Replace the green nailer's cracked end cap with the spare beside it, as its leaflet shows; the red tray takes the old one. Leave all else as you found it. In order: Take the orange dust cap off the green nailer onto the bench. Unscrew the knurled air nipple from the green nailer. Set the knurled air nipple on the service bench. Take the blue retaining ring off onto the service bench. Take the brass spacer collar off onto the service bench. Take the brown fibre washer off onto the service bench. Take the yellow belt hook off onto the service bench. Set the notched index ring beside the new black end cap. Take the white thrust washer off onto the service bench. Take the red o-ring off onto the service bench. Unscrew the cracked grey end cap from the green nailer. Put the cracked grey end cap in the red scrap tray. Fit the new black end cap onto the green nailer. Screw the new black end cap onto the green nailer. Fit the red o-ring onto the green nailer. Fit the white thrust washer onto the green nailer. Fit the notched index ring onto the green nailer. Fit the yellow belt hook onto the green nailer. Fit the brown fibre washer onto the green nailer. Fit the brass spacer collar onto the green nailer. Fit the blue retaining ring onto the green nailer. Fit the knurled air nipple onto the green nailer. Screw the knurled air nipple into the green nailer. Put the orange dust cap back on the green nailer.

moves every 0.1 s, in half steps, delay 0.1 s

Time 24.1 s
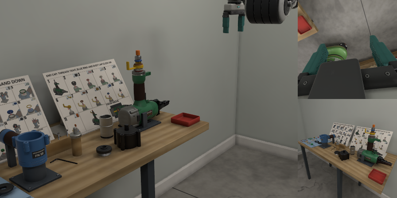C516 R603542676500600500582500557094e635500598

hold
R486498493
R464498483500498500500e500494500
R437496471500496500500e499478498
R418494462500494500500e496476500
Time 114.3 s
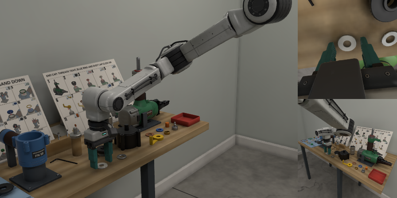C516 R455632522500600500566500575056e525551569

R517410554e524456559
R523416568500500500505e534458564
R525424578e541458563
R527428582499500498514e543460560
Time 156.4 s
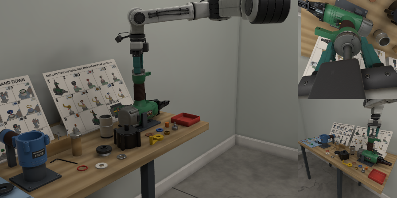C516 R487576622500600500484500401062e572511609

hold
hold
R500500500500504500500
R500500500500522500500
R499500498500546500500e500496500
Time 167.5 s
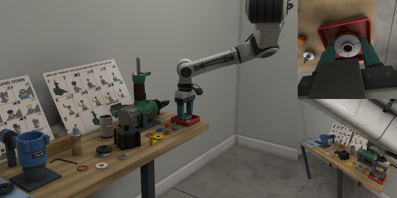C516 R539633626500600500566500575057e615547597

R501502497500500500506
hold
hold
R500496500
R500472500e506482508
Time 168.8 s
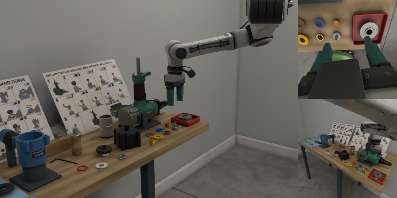C516 R522609610500600501550499586072e607536604

R420488421497476499500e422500512
R418492422500478500500e416500508
R418494422500478500500e414504503
R420498421500480500500e411508497
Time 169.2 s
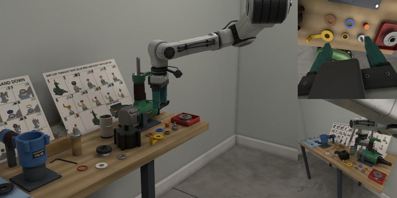C516 R505608594500600500534500594072e589537605

R420500421500482500500e409508492
R420500421498482501500e407508486
R420500421498482501500e407506482
R421500423501482502500e406504475
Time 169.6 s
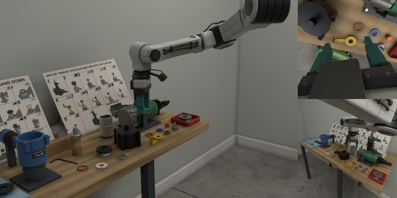C516 R488608577501600500521500598072e569538603

R421498423501482502500e406504469
R418498422501480502500e406500465
R420500421500480500500e405498458
R421506423500480500500e409498452
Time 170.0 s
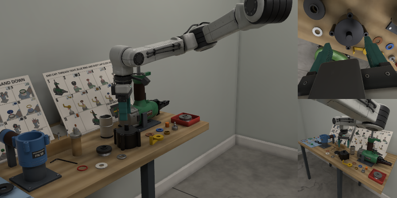C516 R470608560501600500507500600072e548538595

R424516426498478501500e416502447
R433540436499478503500e428514444
R447558449501478502500
R469562470501482502500
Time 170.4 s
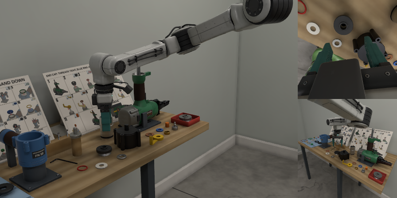C516 R456616546501600500491500600072e532541583

R488550488501488502500
R497530499
R500510500
hold
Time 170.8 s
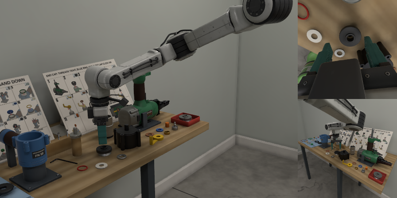C516 R454623545500600500486500599072e530544580

hold
hold
hold
R500518504
R502538510
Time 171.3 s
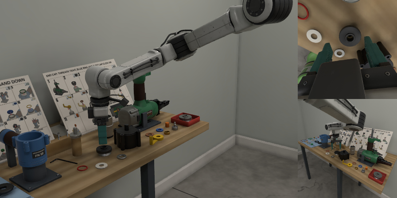C516 R454625545500600500486500599072e530545579

R501546508
R501540506e500512489
R501530502
R501522502
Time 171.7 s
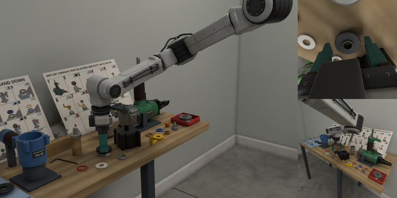C516 R454633546500600500486500599072e530548577

R502512499
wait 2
R500498500500500500460
R500498500500500500460
R500500500500500500460
R500500500
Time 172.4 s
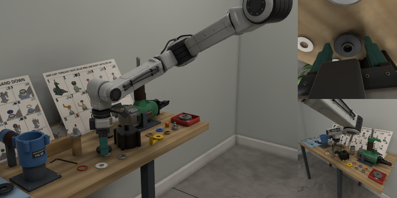C516 R455634546500600500486500599072e531549577

hold
R500498500500500500460
R500498500500500500490
R500498500500500500490
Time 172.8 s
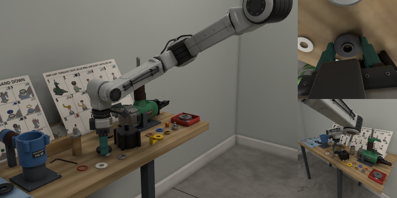C516 R455634546500600500486500599057e531549576

R500494500500500500490
R501474502
R502448504
R504422509e505462531
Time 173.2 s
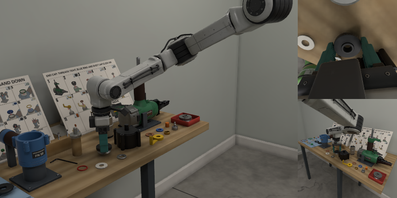C516 R455629547500600500486500599057e531547579

R507406516e508450538
R512400527499492498500e518448542
R519402538499482498500e521444543
R522406549499474498500e528442544
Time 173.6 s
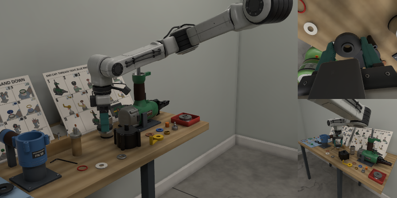C516 R457609552500600500480500598057e535536587

R525410557500470500500e535442546
R527416562500470500500
R530420568499470498500
R529422570499470498500
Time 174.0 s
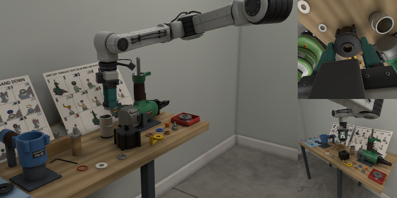C516 R463590565500600500459500591057e543524597

R530422570500470500500
R530422570500470500500e543446529
R530422568500470500500e542444525
R530424568500472500500e537450521
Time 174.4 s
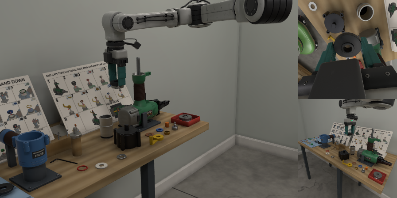C516 R469574580500600500439500579057e552513603

R530426570502472499500e543456518
R533428575500470500500e542460517
R534436579500468500500
R537450584500468500500
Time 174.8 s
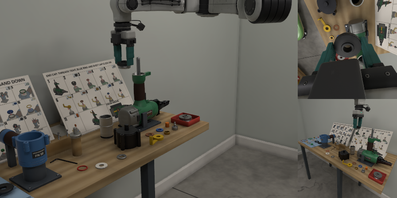C516 R476559596500600500423500564057e562505607

R539460590502468499500
R540476592500468500500e539484509
R538488588500472500500e534486507
R530496570502478499500e524494505
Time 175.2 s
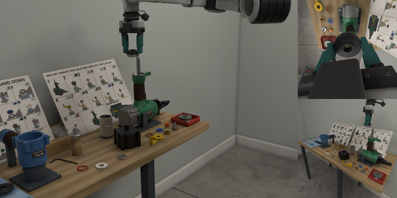C516 R484553616500600499411500545057e570502609

R521502548502484499500
R511502526
R504502509500498500500
R500498500
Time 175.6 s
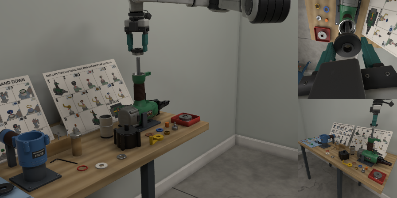C516 R487554622500600500408500538057e572502609

hold
R499500498
R500508500
R500518500
R500522500
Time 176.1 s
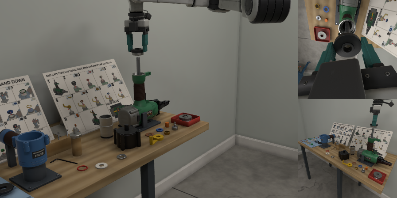C516 R487555622500600500408500538057e572504609

R500522500
R500528500
R502538499
R502550499
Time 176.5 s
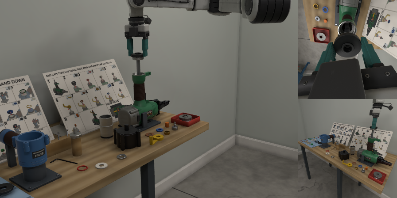C516 R487561622500600500408500538057e572508609

R500556500e502524499
R500552500e497526499
R500542500e499524498
R499532498e497516499
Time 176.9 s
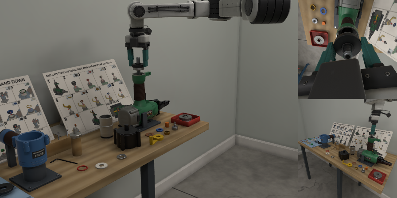C516 R487573622500600500408500538057e572513609

R500522500
R502510499
hold
hold
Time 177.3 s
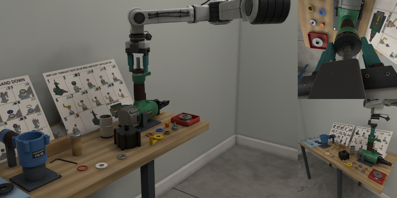C516 R487576622500600500408500538057e572515609

R500502500500522500500
R500502500500546500500
R500502500500572500500
R502502499500594500500e502510499
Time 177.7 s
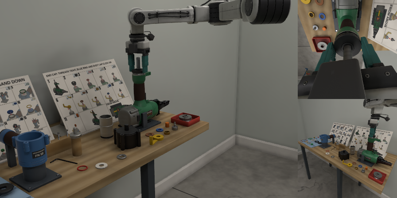C516 R487576622500600500423500564057e572516609

R502502499500604500500
R502502499500606500500e500504500
R502502499500606500500
R502502499500604500500
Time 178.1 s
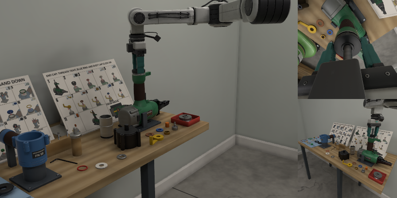C516 R487576622500600500489500599057e572517608

R502502499500604500500e497512499
R502502499500606500500
R501502497500606500500
R501502497500606500500e499512498
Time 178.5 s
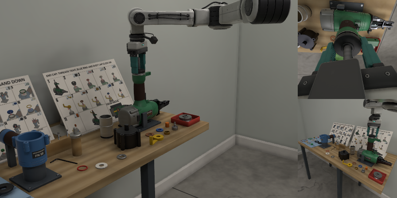C516 R487576622500600500569500572057e572520608

R501502497500606500500
R501502497500606500500e499512498
R501502497500604500500
R501502497500604500500
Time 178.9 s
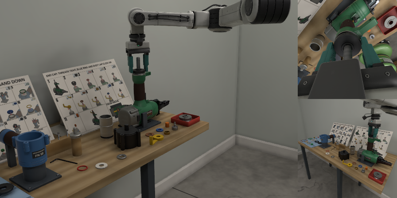C516 R487576622500600501599500513057e572523608

R501502497498606501500e497516497
R499502498498606501500
R499502498500606500500e498514496
R499502498500602500500
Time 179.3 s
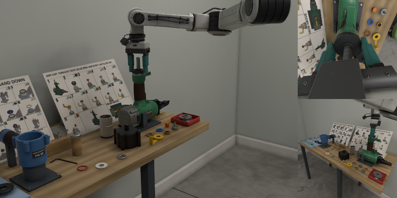C516 R487576622500600500580500440057e571526607

R499502498500584500500
R499502498500560500500
R499502498500534500500e499504498
hold
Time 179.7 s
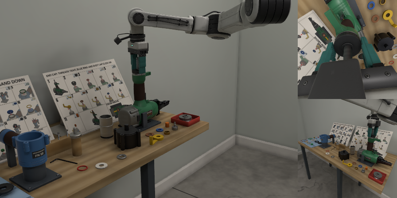C516 R487576622500600500545500411057e571528606

hold
hold
R499502498498500501514
R499502498498500501510
hold
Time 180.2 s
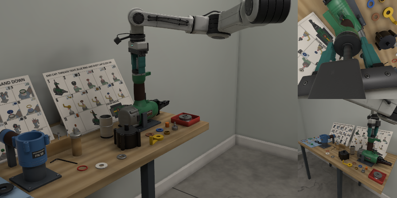C516 R487576622500600500544500410057e571528606

hold
R499502498500500500500
hold
R500498500500488500500
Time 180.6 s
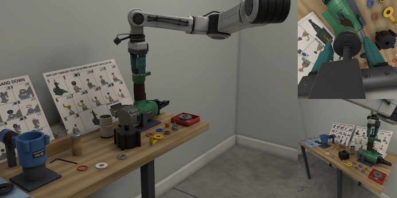C516 R487577622500600500545500411067e571528606

R501498502500466500500
R500498500500440500500
R502500499500414500500e502482505
R502500499500398500500
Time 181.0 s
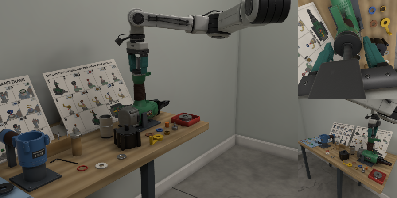C516 R487577622500600500577500436067e571527607

R501498502500392500500e504480505
R500498500500390500500
R500498500500392500500e502482504
R499498498500392500500
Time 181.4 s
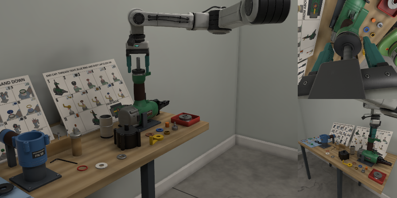C516 R487577622500600500599500511067e572523607

R500498500500392500500
R500500500500392500500e503484503
R500498500500392500500
R500498500500392500500
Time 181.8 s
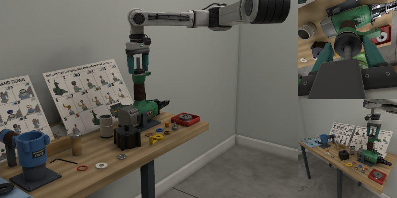C516 R487577622500600500561500579067e572520608

R499500498500392500500e501488502
R500498500500392500500
R502498499500390500500
R502500499500390500500e501488502
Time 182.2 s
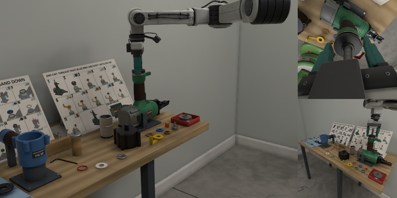C516 R487577622500600500485500599067e572518608

R500500500500392500500
R500498500500392500500
R499498498500392500500e498490501
R500498500500392500500
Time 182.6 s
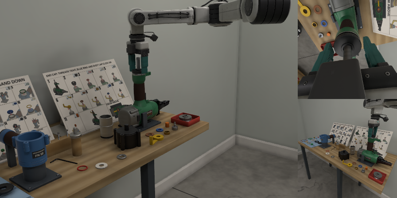C516 R487577622500600500419500558067e572516609

R500498500500392500500e498488501
R500500500500392500500
R500498500501392502500e501490502
R502500499500392500500
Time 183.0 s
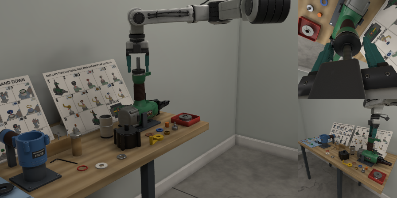C516 R487577622500600500402500482067e572514609

R502498499500392500500
R499498498500392500500e500492500
R500498500500392500500
R500498500500402500500
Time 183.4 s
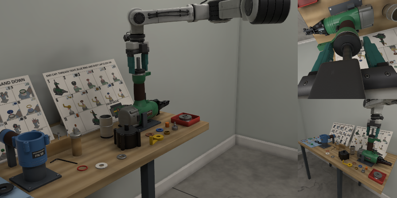C516 R487576622500600500444500417067e572512609

R500500500500424500500e504494500
R500498500500452500500
hold
R500500500498496501500
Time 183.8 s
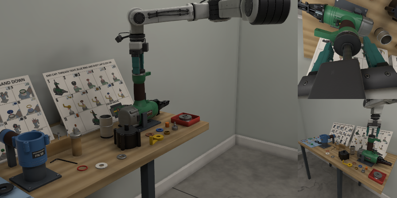C516 R487576622501600500480500402067e572512609

hold
R502500499500500500460
R500498500500500500460
R500498500500500500460
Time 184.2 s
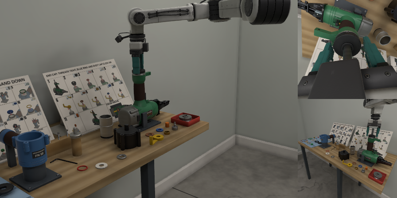C516 R487576622500600499480500402064e572512609

hold
R500500500500500500460
R500500500500500500490
R500500500500512500490
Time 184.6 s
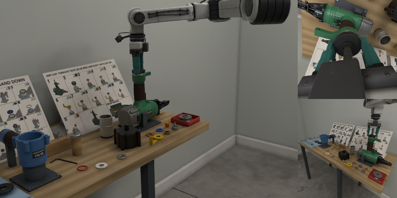C516 R487576622500600500480500402056e572512609

R500500500500534500490
R500500500500562500500
R500500500502588499500e502502499
R500500500502602499500
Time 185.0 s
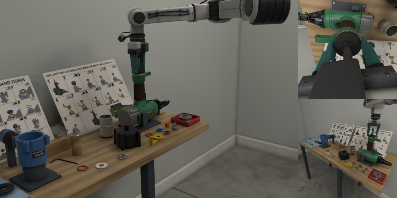C516 R487576622500600500441500419056e572513609

R500500500502608499500e502504499
R500500500502610499500
R500500500500610500500e500502500
R500500500500608500500
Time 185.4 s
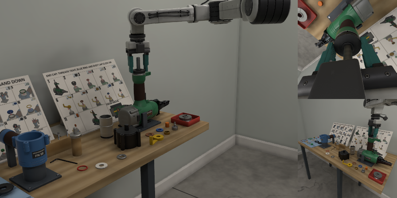C516 R487576622500600500400499496056e572514609

R500500500499608498500
R499500498499610498500e497504499
R499500498499610498500
R499500498499608498500
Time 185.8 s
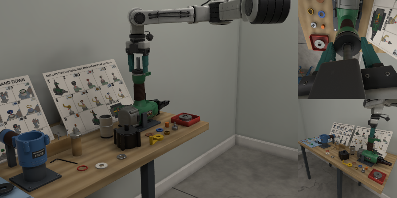C516 R487576622500600500421499562056e572515609

R500500500499608498500e499506498
R500500500499610498500
R500500500498610501500
R499500498498610501500e497510499
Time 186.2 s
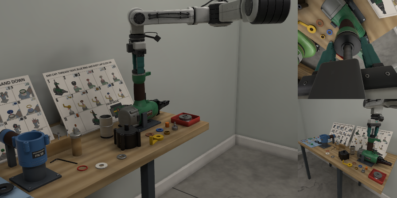C516 R487576622500600501500499600056e572518608

R499500498498608501500
R499500498498608501500
R500500500498610501500e499512498
R500500500498610501500
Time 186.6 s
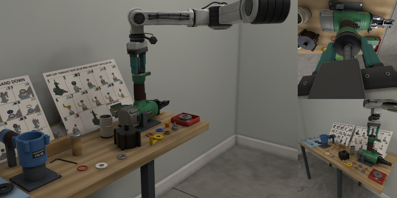C516 R487576622500600500573499569056e572520608

R500500500498610501500
R500500500500608500500e499512498
R500500500500608500500
R500500500501610502500e501516497
